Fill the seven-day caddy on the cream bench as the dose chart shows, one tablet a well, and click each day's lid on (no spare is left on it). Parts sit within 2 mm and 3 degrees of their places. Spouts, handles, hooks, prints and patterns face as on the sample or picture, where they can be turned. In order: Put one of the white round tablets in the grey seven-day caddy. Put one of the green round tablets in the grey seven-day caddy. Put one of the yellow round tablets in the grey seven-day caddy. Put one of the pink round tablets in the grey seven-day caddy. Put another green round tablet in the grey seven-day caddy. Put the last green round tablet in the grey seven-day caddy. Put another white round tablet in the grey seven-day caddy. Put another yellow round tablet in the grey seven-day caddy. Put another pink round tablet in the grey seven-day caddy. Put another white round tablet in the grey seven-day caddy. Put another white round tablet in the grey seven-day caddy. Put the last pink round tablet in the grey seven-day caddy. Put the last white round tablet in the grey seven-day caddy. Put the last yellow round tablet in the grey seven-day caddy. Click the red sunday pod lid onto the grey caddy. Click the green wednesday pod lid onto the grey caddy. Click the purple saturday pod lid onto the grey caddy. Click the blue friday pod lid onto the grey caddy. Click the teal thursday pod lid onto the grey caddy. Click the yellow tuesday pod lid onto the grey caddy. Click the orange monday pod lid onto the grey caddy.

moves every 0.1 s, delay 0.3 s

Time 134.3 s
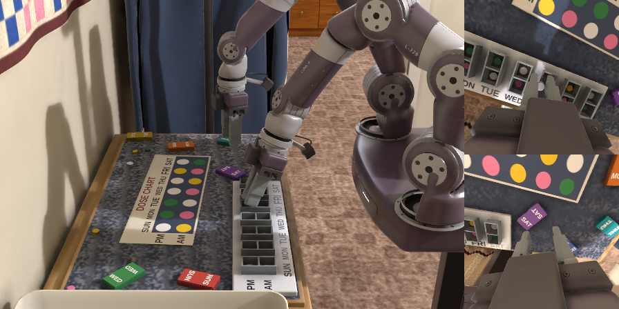C525 R501644583500600500464500593041e553541580 L510655524466594493481500598017e566547502

L501499500
L500497500
L494497504
L490498508
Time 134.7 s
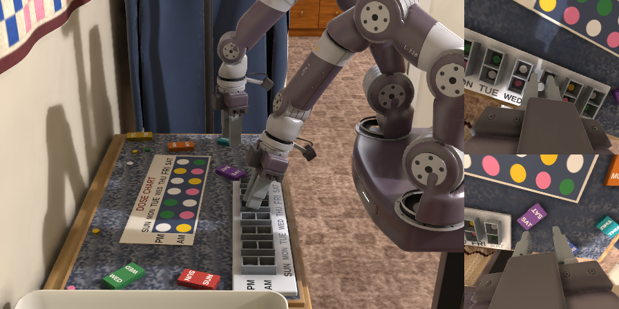C525 R501644583500600500464500593041e553541580 L511656525466594493481500598017e566548502

L491500508
L496501504
L499500501
hold
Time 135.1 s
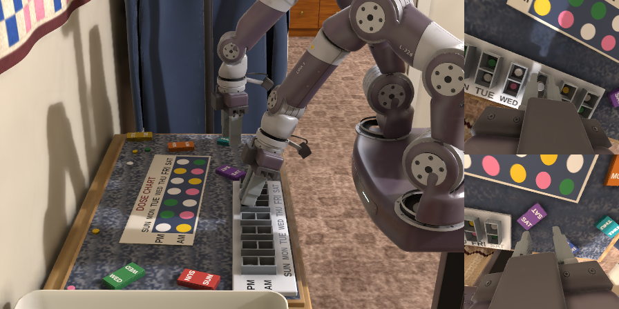C525 R500644583500600500464500593041e553541580 L508655527466594493481500598017e564548503

hold
hold
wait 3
L501500499500500500504
hold
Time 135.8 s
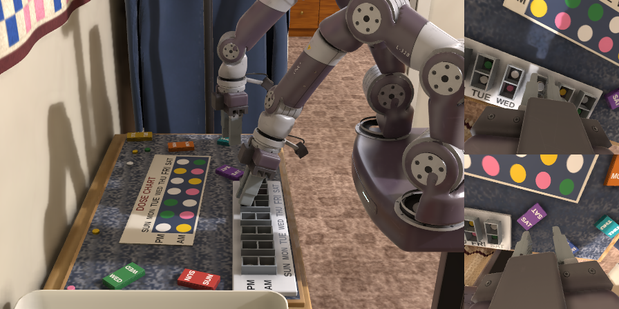C525 R500644583500600500464500593041e553541580 L507656528466594493481500598017e563549504

L499499499
L491496497
L480493495500501500500
L468493493500502501500
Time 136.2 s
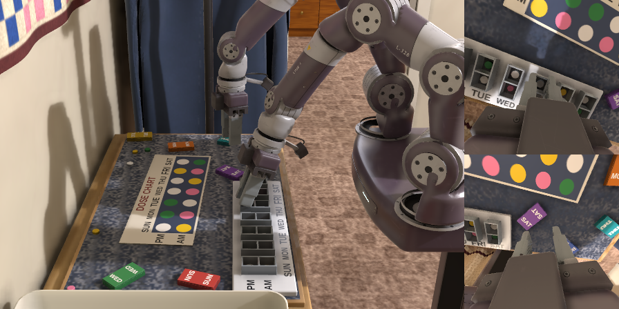C525 R500644583500600500464500593041e553541580 L507656528466594493481500598021e563549504

L460494491500502501509
L454495490500502501500
L451496489500503502500
L450497488500503502500
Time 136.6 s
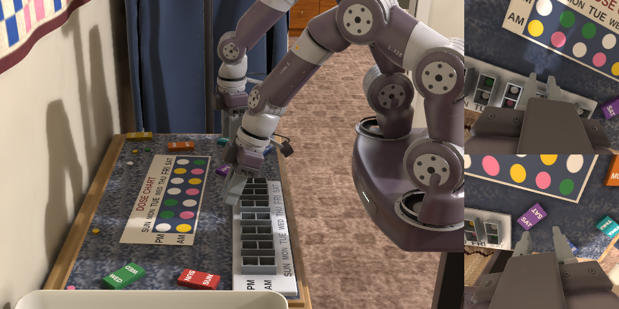C525 R501644583500600500464500593041e553541580 L496654525466594494483500598021e559549504

L449497488500503502500
L450498489500502502500
L450499489500502502500
L449501489500503502500
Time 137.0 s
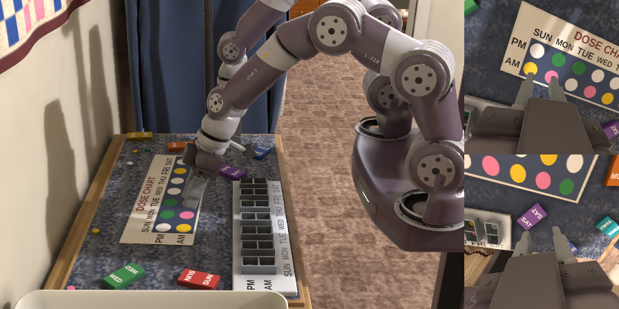C525 R500644583500600500464500593041e553541580 L475653521465594495486500599030e546554503

L450502489500503502500
L450503489500503502500
L451504489500503503500
L456506490
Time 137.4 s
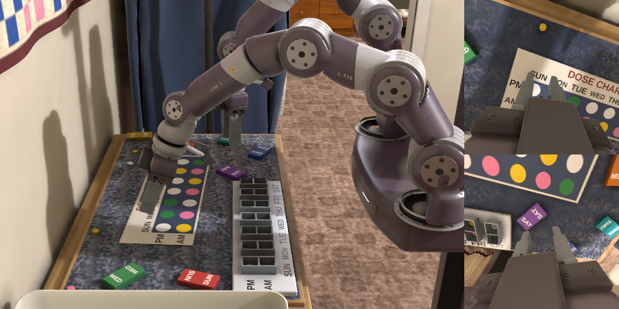C525 R500644583500600500464500593041e553541580 L456653517464593496490500599030e533563501

L463508492500502502500
L475509494
L485510496500501502500
L493506499
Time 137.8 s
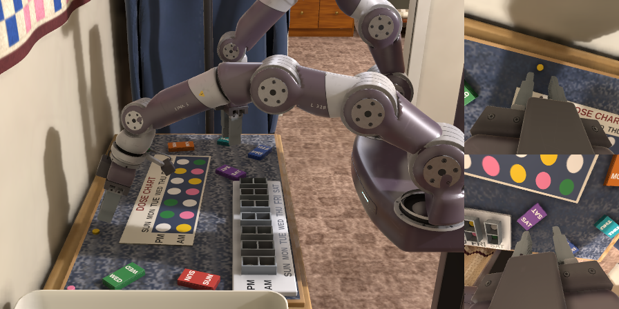C525 R500644583500600500464500593041e553541580 L433656512463593498494500600030e521579499

hold
hold
hold
hold
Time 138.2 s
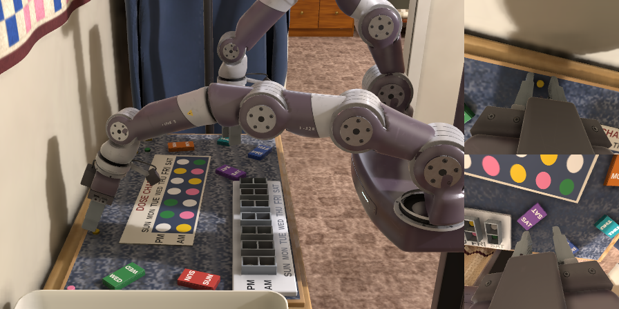C525 R501644583500600500464500593041e553541580 L427660511461592499495500600030e516591498

L501505500
L502510500499500500500
L502509500
L501504500
hold
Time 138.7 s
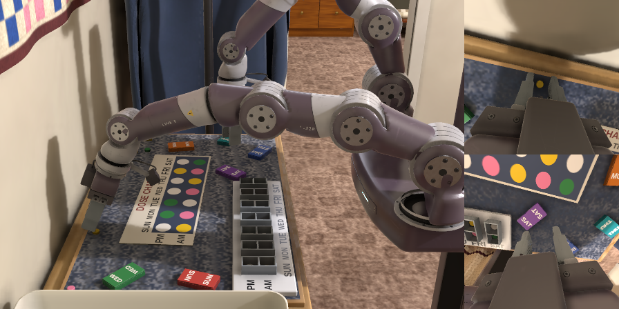C525 R501644583500600500464500593041e553541580 L427661511461592499495500600030e516591498

hold
L501499499500500500483
hold
hold
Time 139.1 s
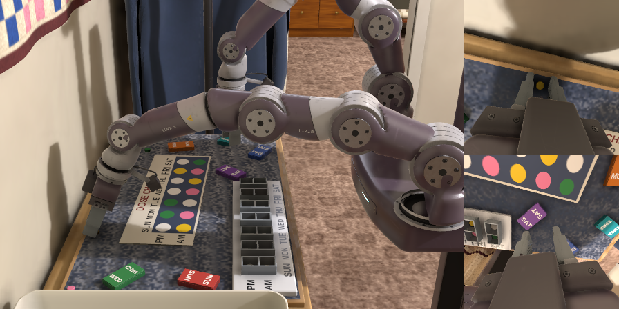C525 R500644583500600500464500593041e553541580 L427664511461592498495501600030e516593499

hold
L503497500
L509491501500499501500
L517485502500497501500
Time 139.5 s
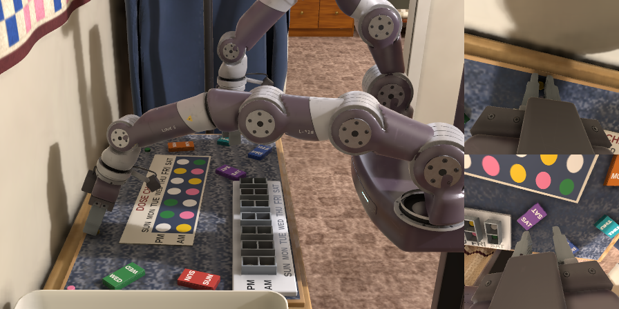C525 R500644583500600500464500593041e553541580 L427664511461592498495501600015e515593499

L530482504500495500500
L541484506500494499500
L549486507500493499500
L553489507500492499500
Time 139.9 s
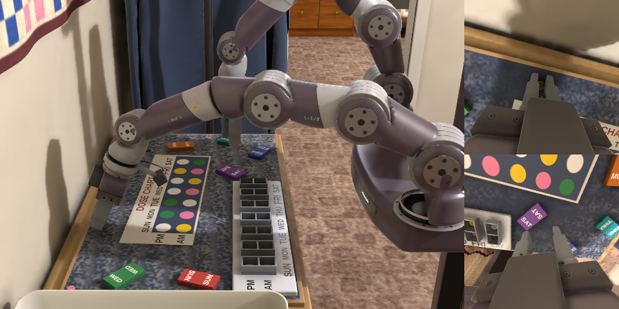C525 R500644583500600500464500593041e553541580 L430661512460592497493500600015e518586499

L555491507500491499500
L555493508500491499500
L555494508500491499500
L555495508500492499500
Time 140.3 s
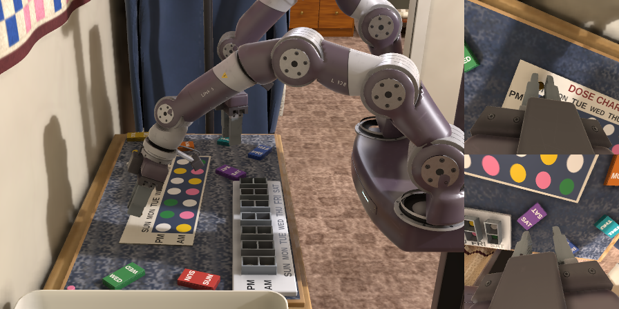C525 R501644583500600500464500593041e553541580 L452654515461592492482500598015e530567501

L556496508500492499500
L556498508500491499500
L555499508500491499500
L554500507500492499500
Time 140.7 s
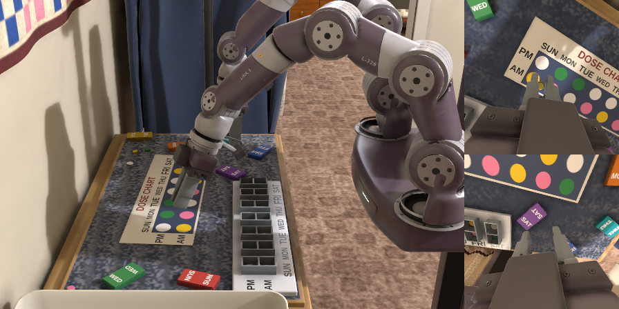C525 R501644583500600500464500593041e553541580 L473652518462592488471500596015e545556503

L550502507500492499500
L544504506500493499500
L533506504500495499500
L522508503500496499500
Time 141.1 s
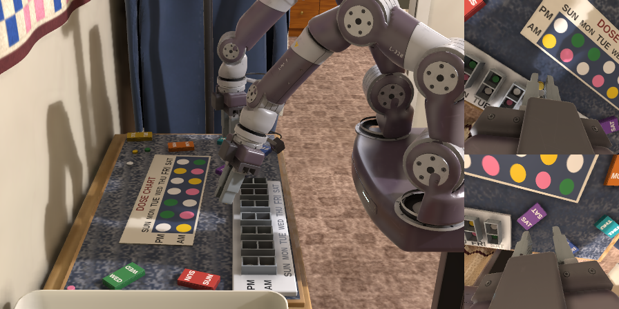C525 R501644583500600500464500593041e553541580 L496651522463592484460500592015e559550504

L512508501
L504506500
hold
hold
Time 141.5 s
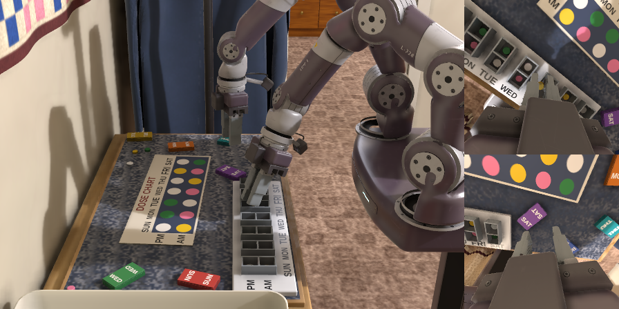C525 R501644583500600500464500593041e553541580 L511654524465592481452500588015e566549505

L501499500
L502497501
L507497505
L512498508
L511500507
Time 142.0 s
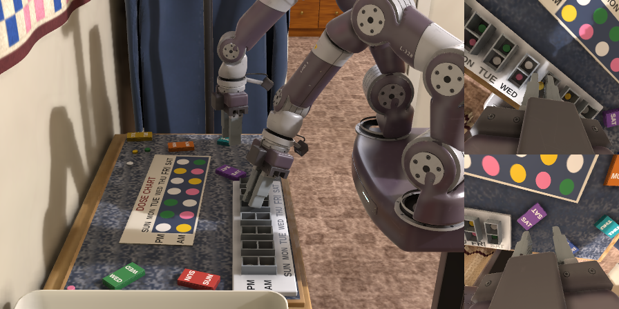C525 R500644583500600500464500593041e553541580 L511655524465592481452501588015e566550505

L507501503
L503501501
hold
hold
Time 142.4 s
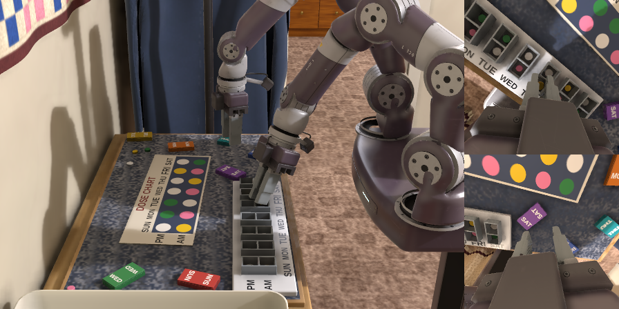C525 R501644583500600500464500593041e553541580 L515655527465592480452501588015e568550506

hold
L500499499
hold
L500500499
L500500499501500500505
hold
